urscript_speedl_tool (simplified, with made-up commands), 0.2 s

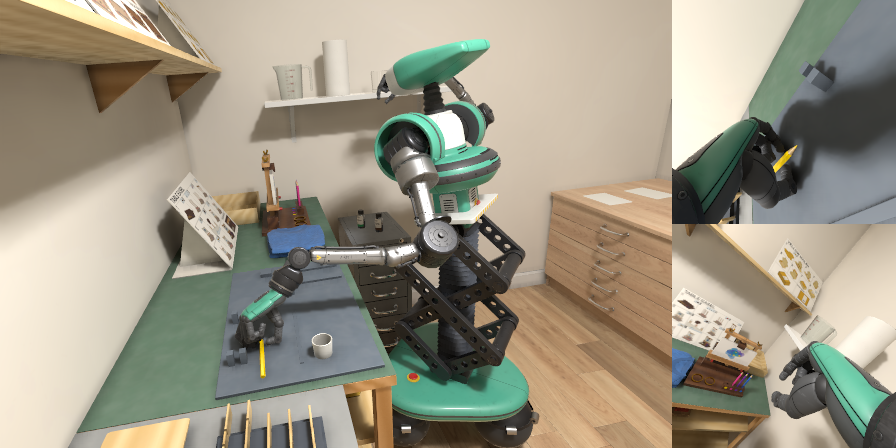R 184 71 1622, -50 86 8, -85 -50 15, 9, tips 15 29 125, 15 64 126, 7 43 74, -10 40 66, -22 39 60. L -211 549 724, 4 93 -35, 98 4 20, 10, tips 17 -29 106, 18 -65 108, 6 -43 74, -10 -40 66, -22 -39 59. Base. Camera 1315, -3 34 94, 100 8 0

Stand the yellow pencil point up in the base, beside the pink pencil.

right: speedl(in_tool([0.000, 0.000, 0.000, 0.00, 0.00, 0.00]), a=5)
right: rq_move(231)
right: set_thumb([0.000, 0.000, 0.000])
right: set_index([0.000, 0.000, 0.000])
right: set_middle([0.000, 0.000, 0.000])
right: set_ring([0.000, 0.000, 0.000])
right: set_little([0.000, 0.000, 0.000])
left: speedl(in_tool([0.000, 0.000, 0.000, 0.00, 0.00, 0.00]), a=5)
left: rq_move(247)
left: set_thumb([-0.001, -0.027, 0.001])
left: set_index([0.001, 0.021, 0.001])
left: set_middle([0.000, 0.000, 0.000])
left: set_ring([0.000, 0.000, 0.000])
left: set_little([0.000, 0.000, 0.000])
set_base([0.000, 0.000, 0.00])
